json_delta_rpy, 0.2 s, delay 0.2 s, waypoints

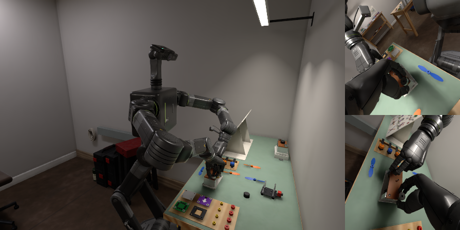R 339 -88 926, 0 -1 -100, 52 85 -1, 24, tips 14 27 124, 24 65 125, 5 67 125, -10 41 58, -22 41 52. L 329 23 927, 0 1 -100, 44 90 1, 27, tips 15 -25 124, 24 -68 125, 6 -67 125, -10 -41 60, -22 -40 55. Base. Camera 437 -945 1463, -34 91 -25, 94 35 0

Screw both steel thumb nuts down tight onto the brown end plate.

{"right": {"position": {"x": 2.9, "y": 0.4, "z": 1.1}, "rotation": {"roll": 0.2, "pitch": 0.1, "yaw": 29.5}, "grip": 0.26, "thumb": {"thumb_x": 0.1, "thumb_y": -0.4, "thumb_z": 0.0}, "index": {"index_x": 0.0, "index_y": 1.1, "index_z": -0.4}, "middle": {"middle_x": 1.0, "middle_y": 0.6, "middle_z": 0.0}, "ring": {"ring_x": 0.0, "ring_y": -0.6, "ring_z": 4.5}, "little": {"little_x": 0.9, "little_y": -2.1, "little_z": 6.4}}, "left": {"position": {"x": -0.5, "y": -0.4, "z": 0.5}, "rotation": {"roll": -0.3, "pitch": -0.2, "yaw": 29.9}, "grip": 0.28, "thumb": {"thumb_x": -0.2, "thumb_y": -0.4, "thumb_z": -0.1}, "index": {"index_x": 0.0, "index_y": 1.0, "index_z": 0.0}, "middle": {"middle_x": 0.0, "middle_y": -0.2, "middle_z": 0.8}, "ring": {"ring_x": 0.0, "ring_y": 1.0, "ring_z": 4.2}, "little": {"little_x": 1.0, "little_y": 2.1, "little_z": 2.8}}, "base": {"forward": 0.1, "left": -0.1, "turn_left": 0.0}}
